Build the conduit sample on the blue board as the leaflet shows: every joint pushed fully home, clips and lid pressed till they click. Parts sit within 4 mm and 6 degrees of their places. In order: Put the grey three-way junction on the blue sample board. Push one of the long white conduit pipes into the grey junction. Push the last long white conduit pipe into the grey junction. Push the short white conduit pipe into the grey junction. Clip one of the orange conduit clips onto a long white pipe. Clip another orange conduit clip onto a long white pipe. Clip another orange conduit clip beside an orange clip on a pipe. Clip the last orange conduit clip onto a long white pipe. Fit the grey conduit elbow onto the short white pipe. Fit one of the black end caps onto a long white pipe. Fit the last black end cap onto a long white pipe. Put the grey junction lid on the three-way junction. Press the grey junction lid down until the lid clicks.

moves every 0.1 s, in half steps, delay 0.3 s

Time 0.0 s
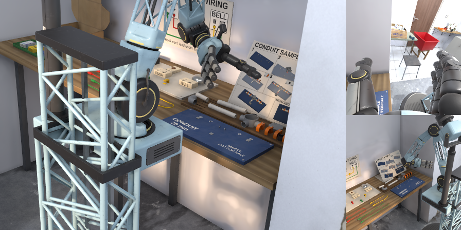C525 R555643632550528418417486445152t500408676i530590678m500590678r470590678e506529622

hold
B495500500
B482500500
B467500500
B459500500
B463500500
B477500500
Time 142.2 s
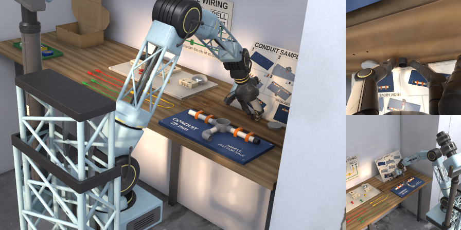C525 R589715715535591524449497586031t500472676i530625657m500526678r470624658e506593618

Rt500505500m500495500
Rt500502499i500498502m500496498r500498502
Rt500502499i500494505m500495498r500494505
Ri500493506r500493506
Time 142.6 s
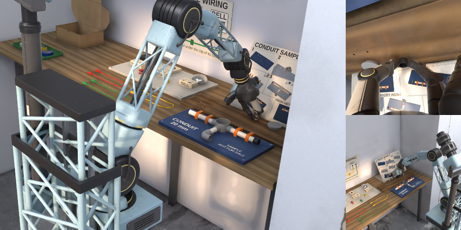C525 R589715715535591524449497586021t500477676i530625657m500521679r470625657e506593618

Ri500494505r500492506
Ri500493505r500492506
Rr500493505
R500496500i500495504r500495504
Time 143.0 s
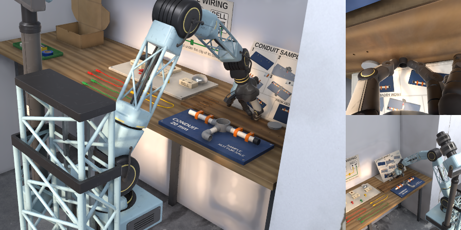C525 R589715715535591524449497586020t500477676i530619662m500520678r470619662e506593618

R500488500t500504498i500495503m500494498r500496503
R498472500i500495503
R498452500t500504499i500497501
R484448500504508504500i500499501
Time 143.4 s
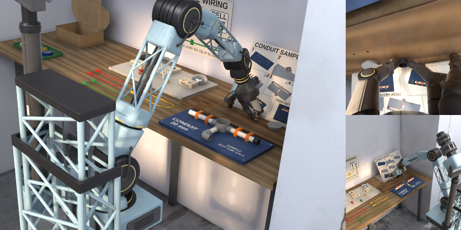C525 R589715715535591524449497586020t500477676i530613666m500520678r470611668e506593618

R464458501512518510500
R446476503516524514500
R440486503518528514500
R440492505518530516500
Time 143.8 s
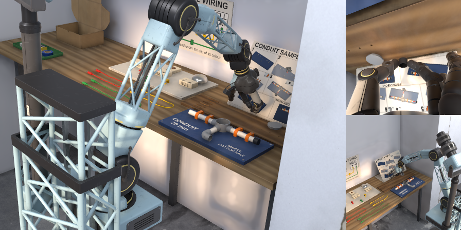C525 R587706716534591524452494588020t500477676i530609669m500520678r470609669e503590615

R438492505518528516500
R440492503516528516500
R438492505516528518500
R440496505516528518500
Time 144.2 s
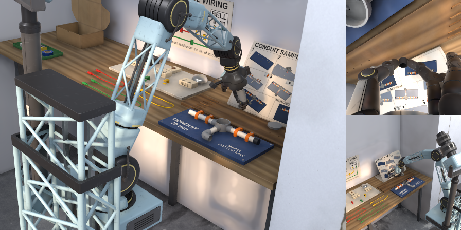C525 R574703717530591529473479594020t500477676i530608669m500520678r470609669e496587611

R442496503516528520500
R442496503512526524500
R446498505509524528500
R452504505507522530500
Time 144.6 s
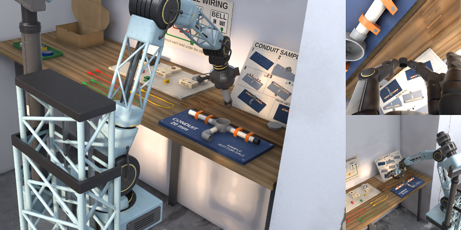C525 R561702717525591534497466594020t500477676i530608669m500520678r470609669e490584607

R456504503505520532500
R456504503501518534500
R456506505501518534500
R458506505501518534500
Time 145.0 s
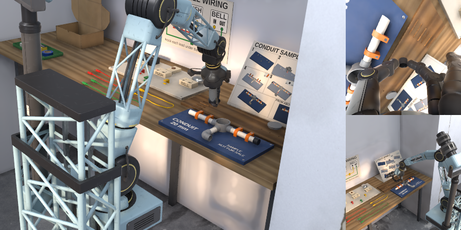C525 R550702718514592536521462590020t500477676i530608669m500520678r470609669e488583605

R458506503499518534500
R458506503497518534500
R458506503497518534500
R458506503497518534500
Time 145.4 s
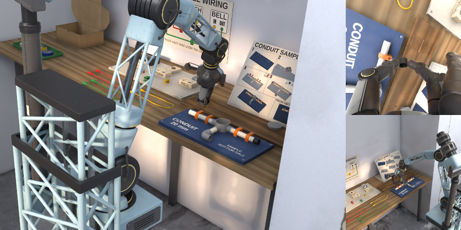C525 R540702719496593536542468585020t500477676i530608669m500520678r470609669e490583605

R456506503495518534500
R458512505493518534500
R462520505493516532500
R472532503496512522500
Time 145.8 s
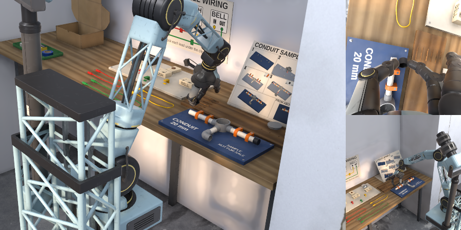C525 R530704720479591536559483579020t500477676i530608669m500520678r470609669e492584606

R486540500498506512500
R496534498
R502518498
hold
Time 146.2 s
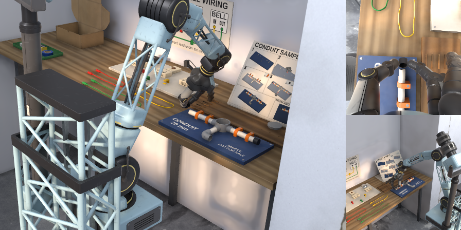C525 R523709720466588534569498572020t500477676i530608669m500520678r470609669e497587610

hold
R500500500
R498502502
R498506504502500498500
R500506504498500496500
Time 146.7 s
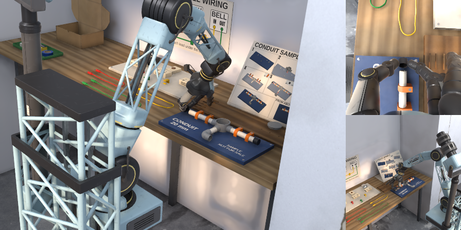C525 R523712720465587534569499572020t500477676i530608669m500520678r470609669e499588611

R500504500492500490500
R500502500486500486500
R500502500482500484500
R502504500480500482500
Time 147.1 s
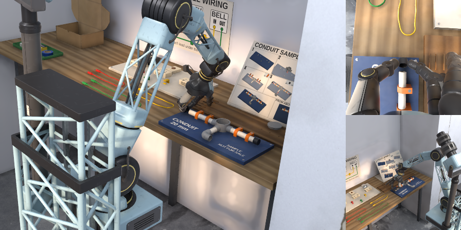C525 R522713721466588534569498572020t500477676i530608669m500520678r470609669e499588612

R500504500478500480500
R498504500478502478500
R500504500476502478500
R500504500476500478500
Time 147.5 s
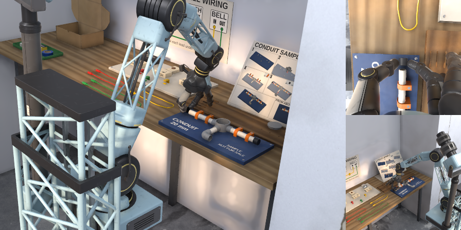C525 R523714720478595522569499572020t500477676i530608669m500520678r470609669e494588615

R500504502476500478500
R500504500482500482500
R502504500490500490500
hold
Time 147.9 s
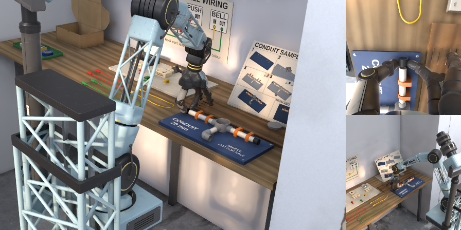C525 R523714720493600507569500572019t500477676i530608669m500520678r470609669e490588620

hold
R500504498
Rt500507498i500499500m500491498r500499500
R502502496498498500500t500510497i500497502m500486496r500497502
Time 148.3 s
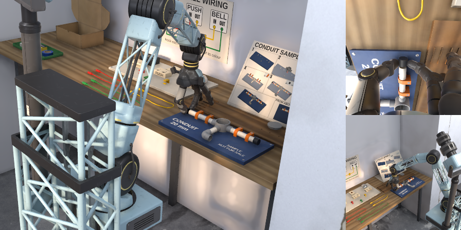C525 R523714720500600501570500572019t500477676i530608669m500520678r470609669e487589624

R504502494t500510496i500494503m500486495r500494503
R506502492i500493504r500492504
R506502492i500493503m500486495r500493504
R506502494i500493503m500485495r500493504
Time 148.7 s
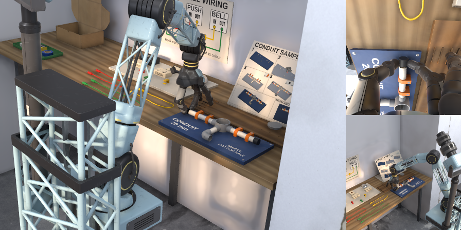C525 R524714720500600500569500572018t500478676i530606670m500519678r470607670e487589624

R506502494
R506502494
R506502494
R506502494i500498501r500498500
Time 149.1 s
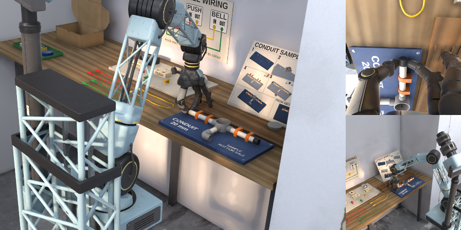C525 R525714719500600500569500573018t500478675i530597675m500519678r470598675e487589623

hold
hold
hold
R502502498
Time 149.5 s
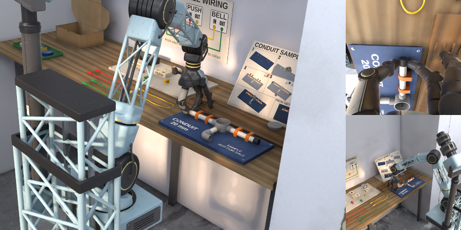C525 R526714717500600500569500572018t500478675i530595676m500519678r470595676e488589623

R506502494
R508502492
R508502492
R506502494
R506502494
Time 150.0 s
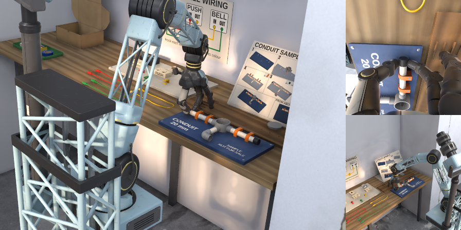C525 R526714717500600500569500572018t500478675i530595676m500519678r470595676e488589622

R506502494
R506502494
R506502494
R506502494
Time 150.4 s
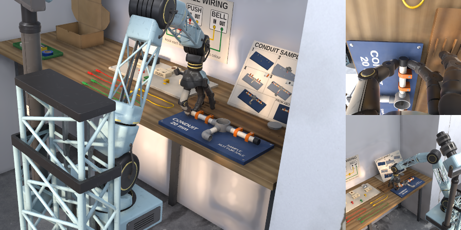C525 R528714716500600500569500572018t500478675i530595676m500519678r470595676e488589622

R506502494
hold
R500500500
hold
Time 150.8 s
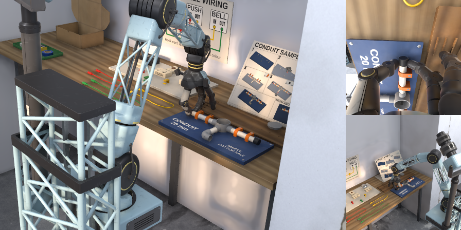C525 R528714715500600500569500573018t500478675i530595676m500520678r470595676e488588621

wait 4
R502502496t500506498m500490497
Rt500501499m500498499
Rt500499500m500501500
hold
Rt500499500
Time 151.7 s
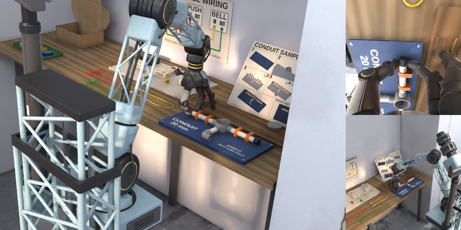C525 R528714715500600500569500573018t500478675i530595676m500520678r470595676e488588621

R502498498t500499500m500501500
R502488500t500496500i500502499m500504500r500502499
R500476500t500491500i500513493m500508499r500513493
R498462500t500493500i500520489m500506499r500517491
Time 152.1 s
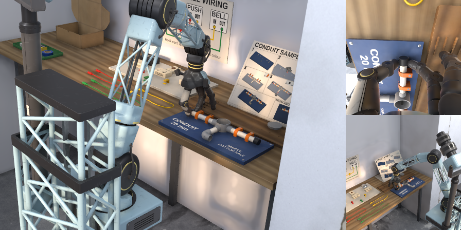C525 R528714715500600500569500572022t500477675i530595676m500522678r470595676e488588621

R498456500t500496500i500520488m500503500r500521487
R498470500i500516489r500517489
Ri500510492r500511492
Ri500506495r500506495
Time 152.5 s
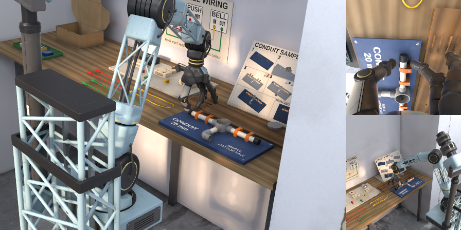C525 R528708715500600500569500572035t500470675i530610668m500528678r470609669e487587620

Rr500503497
R506498500500498498500t500498500i500502498m500502500
R528496495504486494500t500494500m500506500
R550492489510472490500t500491500i500501499m500509500
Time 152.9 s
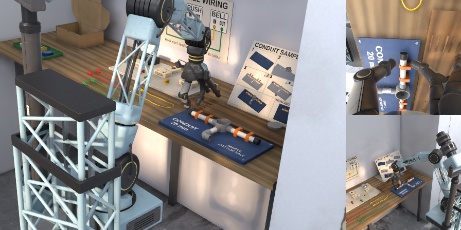C525 R528706715500600500569500572036t500469675i530622659m500529678r470622659e486587618

R562490485512466488500t500489500m500511500
R562490485510464488500t500490500m500510500
R562492487510464486500t500493500
R564490485510464484500
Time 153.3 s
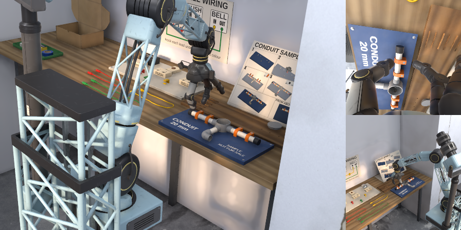C525 R535705714504600505558493581049t500463676i530624657m500535678r470624657e487586616

R564490485508466484500
R564492487508466484500
R562492487508466482500
R562490485506466482500
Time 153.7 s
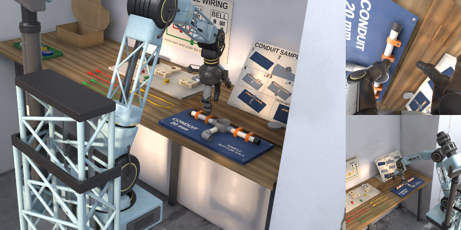C525 R549703711511598514534483593065t500455676i530625657m500543678r470624657e488585611

R564492485502466482500
R568496485498466486500
R568498487492464492500
R570502487488464496500
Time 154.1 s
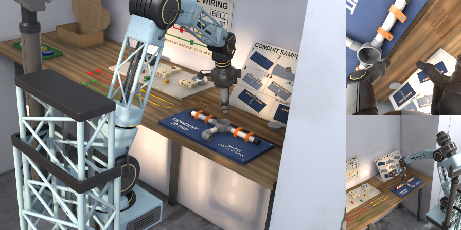C525 R562701709518596523507475597065t500455676i530625657m500543678r470624657e490584607

R568506489484466500500
R566506489482466502500
R566504491482466504500
R566504491482466504500
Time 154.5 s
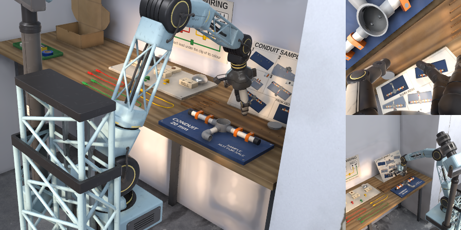C525 R575701707518596523482480596065t500455676i530625657m500543678r470624657e498586607

R566506489482466506500
R566508491484466506500
R566506489484466508500
R562506491486466508500
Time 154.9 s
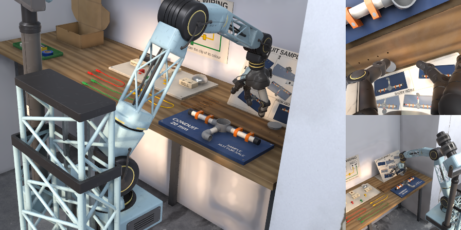C525 R591702704510599513455493589065t500455676i530625657m500543678r470624657e511592612

R558514491488470506500
R548518493490476506500
R528514497494486504500
hold
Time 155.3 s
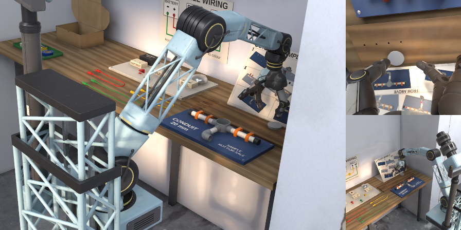C525 R603703702503600505437498577065t500455676i530625657m500543678r470624657e525602617

hold
hold
hold
R500498500
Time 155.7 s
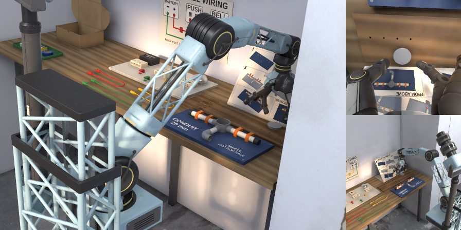C525 R609706701499600500428499569065t500455676i530625657m500543678r470624657e532608620

hold
R500498502
hold
hold
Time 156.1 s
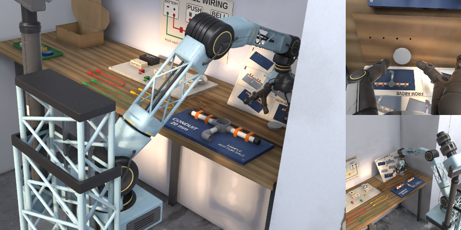C525 R609706701500600500428500570065t500455676i530625657m500543678r470624657e532607620

hold
R500516498
R500532496
R502540496
R500536498
R500530498
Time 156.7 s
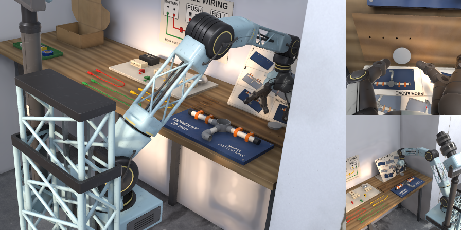C525 R609707701500600500428500570065t500455676i530625657m500543678r470624657e532608620

R500522498
R500512500
R500504500
hold
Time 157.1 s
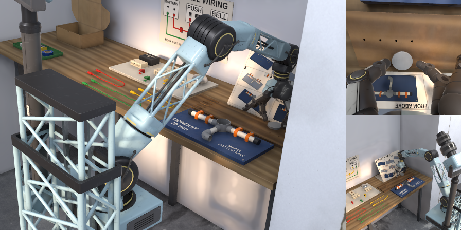C525 R609715701500600500428500570065t500455676i530625657m500543678r470624657e533609621

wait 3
R500502500
hold
hold
R500504498t500503500m500497500
Rt500507500m500493500
R500506500t500510500m500490500
R500506500t500501500m500497500
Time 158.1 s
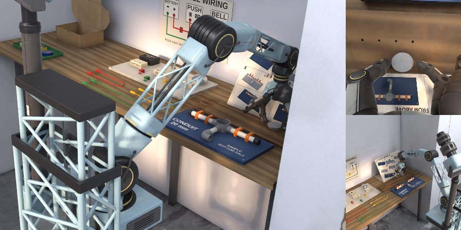C525 R610716701499600500428499570065t500455676i530625657m500543678r470624657e534609621

Rt500504499i500494505m500492499r500495504
R502506498498500498500i500493506m500492499r500493506
Ri500492506r500492506
Rt500503500i500492506r500492506
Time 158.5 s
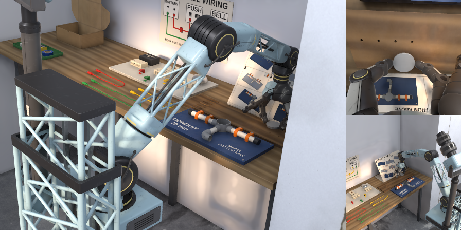C525 R609716701499600501428499570056t500461676i530624657m500540678r470624657e534609621

Ri500492506r500492506
Ri500492505r500493505
Ri500492505r500492505
Ri500492505r500492505
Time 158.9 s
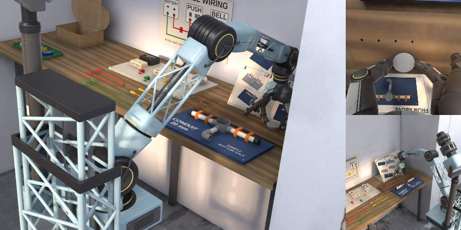C525 R609716701500600501428499570054t500462675i530614665m500539677r470614665e534609621

hold
hold
R500504498
R500500498
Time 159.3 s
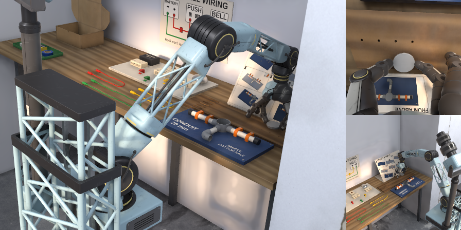C525 R609716701500600500428500570054t500462675i530605671m500539677r470605671e534609621

R500498498
R500494500
R500490500t500505499
R500488500
R500484500
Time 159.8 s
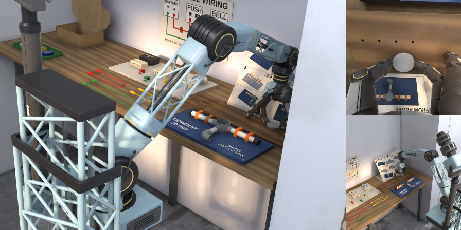C525 R609716700500600500428500570053t500462676i530603672m500538678r470603672e533609621

R500478500
R496460498500502500500
R488446496502506498500
R464454491508514494500
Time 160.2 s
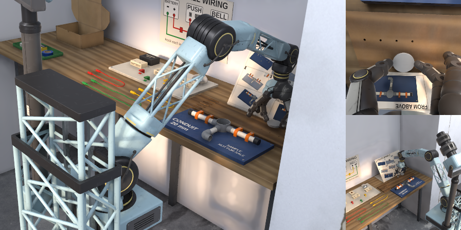C525 R609714700500600500428500570053t500462676i530603673m500538678r470603672e533609620

R440474487512524490500
R428486483514528488500
R426488483516528488500
R426490481518530488500
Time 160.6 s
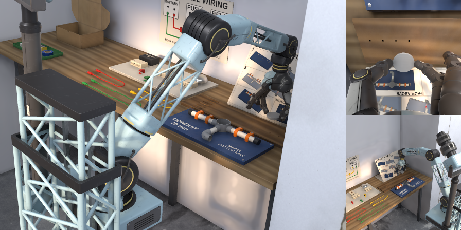C525 R606705700502600502432500573053t500462676i530603673m500538678r470603672e527603617

R424490483516530492500
R420494484510530500500
R422500484502530508500
R426504485496530514500
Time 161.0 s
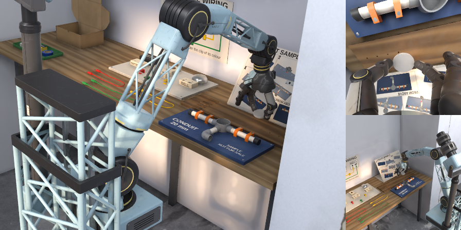C525 R591702696513598512449496586053t500462676i530603673m500538678r470603672e509591608

R428506487492530516500
R430508489490530518500
R432510489488528518500
R442514489488524516500
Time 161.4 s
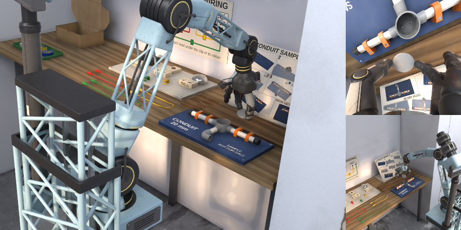C525 R575702693513598512470492595053t500462676i530603673m500538678r470603672e497585604

R452518491490520512500
R472514495494512508500
hold
hold
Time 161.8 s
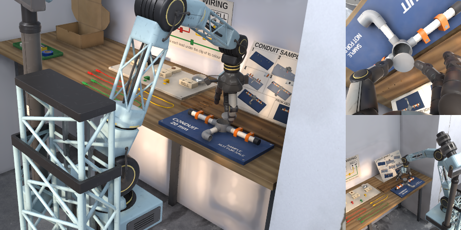C525 R561704690503600503491497600053t500462676i530603673m500538678r470603672e494584604

hold
R500502500
R500504498
R500508496
